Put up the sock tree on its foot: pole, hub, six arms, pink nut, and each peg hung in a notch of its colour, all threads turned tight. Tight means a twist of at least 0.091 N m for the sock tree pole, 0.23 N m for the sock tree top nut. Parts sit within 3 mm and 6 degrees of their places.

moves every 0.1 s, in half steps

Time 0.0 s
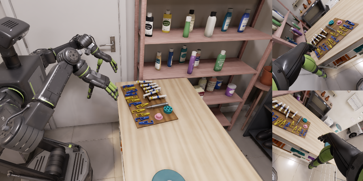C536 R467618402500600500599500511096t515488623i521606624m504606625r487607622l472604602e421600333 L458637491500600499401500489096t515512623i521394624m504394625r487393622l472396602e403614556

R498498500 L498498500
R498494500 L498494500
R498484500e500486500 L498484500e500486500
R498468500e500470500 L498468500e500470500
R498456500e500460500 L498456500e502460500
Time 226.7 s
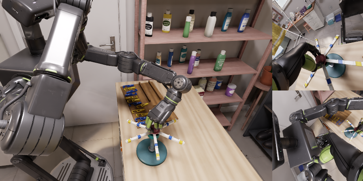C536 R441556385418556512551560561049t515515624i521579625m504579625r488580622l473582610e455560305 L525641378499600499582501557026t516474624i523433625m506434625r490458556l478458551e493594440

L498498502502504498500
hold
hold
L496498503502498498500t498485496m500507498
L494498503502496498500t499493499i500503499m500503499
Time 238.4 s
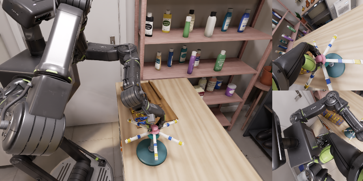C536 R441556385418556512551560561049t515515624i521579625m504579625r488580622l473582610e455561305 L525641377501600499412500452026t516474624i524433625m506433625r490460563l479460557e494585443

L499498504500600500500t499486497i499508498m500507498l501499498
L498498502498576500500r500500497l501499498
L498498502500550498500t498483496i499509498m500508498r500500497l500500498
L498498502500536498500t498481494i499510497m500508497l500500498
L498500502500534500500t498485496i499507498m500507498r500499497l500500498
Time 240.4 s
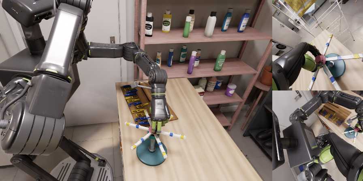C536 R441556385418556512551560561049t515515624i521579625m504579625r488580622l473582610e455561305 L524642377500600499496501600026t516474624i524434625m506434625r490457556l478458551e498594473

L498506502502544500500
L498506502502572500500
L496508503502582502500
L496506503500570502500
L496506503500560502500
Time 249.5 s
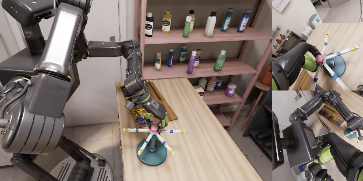C536 R441556385418556512551560561049t515515624i521579625m504579625r488580622l473582610e455561305 L525642378501600499407501536024t517474624i524434625m506436625r490457555l478458550e498588465

L496512499500510502500
L496512499500510502500
L496512499500510500500t493460482m500515494
L496512499502512500500
L495512497502512502500
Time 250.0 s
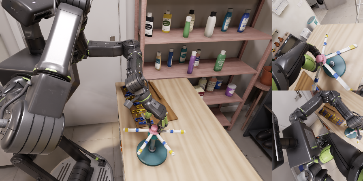C536 R441556385418556512551560561049t515515624i521579625m504579625r488580622l473582610e455561305 L525642378501600499409502542024t517474624i524433625m506436625r490457555l478458550e498588466

L496512499500512502500
hold
L494512499500510502500
L494512499500510502500
L494512499500510500500t492460481
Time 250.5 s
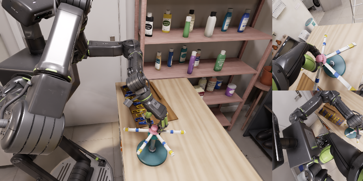C536 R441556385418556512551560561049t515515624i521579625m504579625r488580622l473582610e455561305 L525642378501600499412501547024t517474624i524433625m506436625r490457555l478458550e498589468

L494512499500510500500
L496512499500510502500
L496512499502510502500
hold
hold
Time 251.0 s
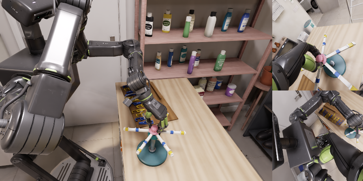C536 R441556385418556512551560561049t515515624i521579625m504579625r488580622l473582610e455560305 L525642378501600499414502550024t517474624i524433625m506436625r490457555l478458550e498589468

L500498500500500500500
hold
hold
hold
hold
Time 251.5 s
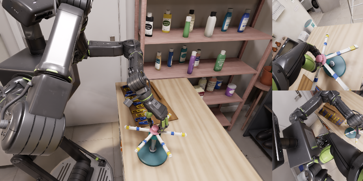C536 R441556385418556512551560561049t515515624i521579625m504579625r488580622l473582610e455560305 L526642377502600499413502549024t513473624i524433625m507435625r490457555l478458550e498588468

Lt499465485i497520493m499514494
L494504501500504502500t497483495i499509498m500507498
L492510502500506502500t501501500i500499500m500500501
L490512502500506502500t501503500i500497500m501498500
Lt500504500i500496500m500496500
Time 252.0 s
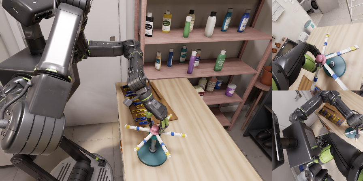C536 R441556385418556512551560561049t515515624i521579625m504579625r488580622l473582610e455560305 L525642377502600499414502551027t514475624i525431625m506434625r490457555l478458550e498589469

Lt500509500i499491500m500489500r500501502l500501501
Lt501507500i499490500m500489500r500502506l501502505
Lt501504500i499490500m500489500r500502505l501501504
Li499491501r500500505l501501506
Li500496500m501494501r500501504
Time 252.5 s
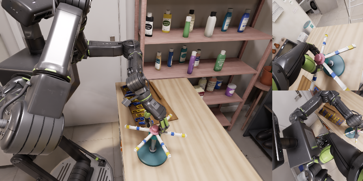C536 R440556385418556512551560561049t515515624i521579625m504579625r488580622l473582610e455560305 L524643377502600499415502552044t514482624i523422625m506425623r490459561l478460555e498589469

L500506502i500504500r500501505l500501504
L500498502i501506500m501494503r500501503l500500502
L498486502t501499501m501494504r500500502
L498476502500500502500l501500501
L498468502m500503500
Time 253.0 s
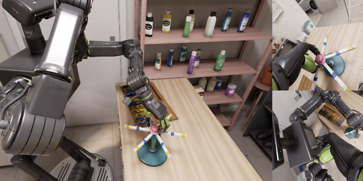C536 R441556385418556512551560561049t515515624i521579625m504579625r488580622l473582610e455560305 L525640377500600499415501552045t515482625i524425625m507419627r490460566l479461559e498588469

L498476502m499505499
hold
L498496502
hold
L498498502m500501500
Lt500502500i499497501m500502499
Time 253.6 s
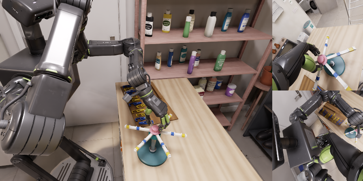C536 R441556385418556512551560561049t515515624i521579625m504579625r488580622l473582610e455560305 L525637377500600499415501552042t515481625i524425625m506424626r490460566l479461560e498587469

Lt500510501i498489502m499515491
Lt500520501i495478501m499528473
Lt500526499i495475498m500529462
Lt500522497i494481496m501515464
Li495491497m501505475
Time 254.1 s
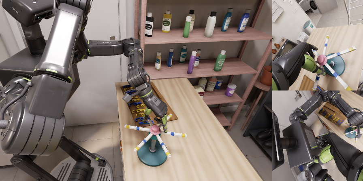C536 R441556385418556512551560561049t515515624i521579625m504579625r488580622l473582610e455560305 L525638377500600499415501552065t515507625i518398625m506456587r490460566l479461560e498587469

hold
Lm500501494
Lt500498501i500502501m500500498
L496494509498494500500t500488502i500511502
L493490518494488503500t500489501
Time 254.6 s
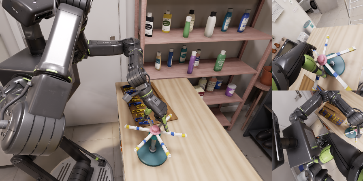C536 R441556385418556512551560561049t515515624i521579625m504579625r488580622l473582610e455560305 L524637377500600499414501551070t515511623i515396624m506457574r490460566l479461560e498587469

L491492526491480504500t500487501i500514501
L486496531489472506500i500511500
L486496533487470507500i500510500e497500527
L488498531487470505500t500498498i500510499e497500527
L487498529487468505500t500493499i500510500e498512521
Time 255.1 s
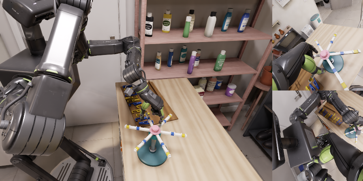C536 R441556385418556512551560561049t515515624i521579625m504579625r488580622l473582610e455561305 L522636385497599487404501527044t515496625i515417626m506456574r490460566l479461560e497587477

L487498527486468503500t500490500i500511500e498514521
L487500529486468503500t500489500i500512500
L487502527486468503500t500489500i500511500
L487500527486470501500t500491500i500506500
L487498527485470499500t500490500i500504500
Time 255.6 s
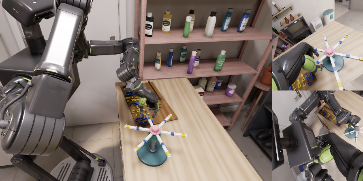C536 R441556385418556512551560561049t515515624i521579625m504579625r488580622l473582610e455560305 L519637392501596473400500497021t515481625i515433626m506456574r490460566l479461560e496591482

L485498529485468499500t500499500i500503500
L485498529485468499500t501489497i502515496m500500498r500500499l500500499
L485500529487470496500t500495500i500501500m500500499r499500500l499500500e496510513
L483500530487470496500t501486497i501511496m500500499r500500499l500500499e496508513
L486508523489476496500t500503501i499493502
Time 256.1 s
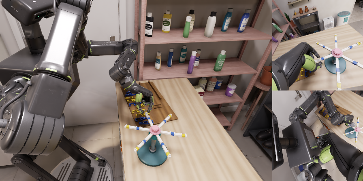C536 R441556385418556512551560561049t515515624i521579625m504579625r488580622l473582610e455560304 L516636398511592462404500471008t515471624i516440624m506456573r490460566l478461559e495595486

L492522512496486499500t500502501i499494501m500500501r500500501l501500500
L496518503500494500500r500500501l500500501
L498506500
hold
hold
